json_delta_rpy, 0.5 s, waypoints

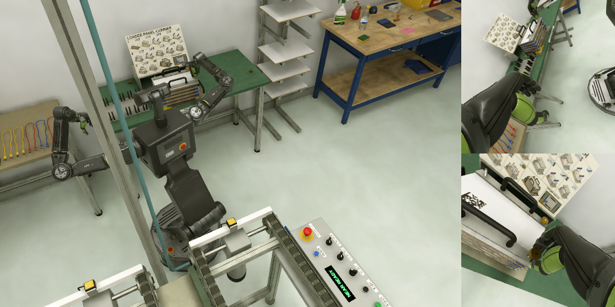R 508 -560 1049, 0 -1 -100, 96 -28 1, 21, tips 15 28 124, 22 65 126, 4 62 126, -13 57 122, -27 59 110. L 341 274 1165, 0 0 -100, -43 90 0, 50, tips 15 -15 124, 21 -79 125, 4 -79 125, -13 -80 121, -28 -81 110. Base. Camera -1230 603 2442, 52 -45 -73, -66 -75 -1

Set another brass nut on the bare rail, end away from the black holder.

{"right": {"position": {"x": 0.4, "y": -0.1, "z": -6.4}, "grip": 0.06, "thumb": {"thumb_x": 1.1, "thumb_y": 12.0, "thumb_z": -2.9}, "index": {"index_x": -1.1, "index_y": -9.3, "index_z": -2.7}, "middle": {"middle_x": -0.6, "middle_y": -3.1, "middle_z": -1.8}, "ring": {"ring_x": 0.0, "ring_y": -0.1, "ring_z": 0.0}, "little": {"little_x": 0.0, "little_y": -0.1, "little_z": 0.0}}, "left": {"position": {"x": 0.1, "y": -0.1, "z": -0.1}, "rotation": {"roll": -0.5, "pitch": 0.0, "yaw": 0.5}, "grip": 0.51, "thumb": {"thumb_x": 0.0, "thumb_y": 0.2, "thumb_z": -0.2}, "middle": {"middle_x": 0.0, "middle_y": 0.7, "middle_z": -0.3}, "ring": {"ring_x": 0.0, "ring_y": -0.5, "ring_z": 0.0}, "little": {"little_x": -0.4, "little_y": 0.1, "little_z": -0.1}}, "base": {"forward": -0.1, "left": 0.3, "turn_left": 0.0}}
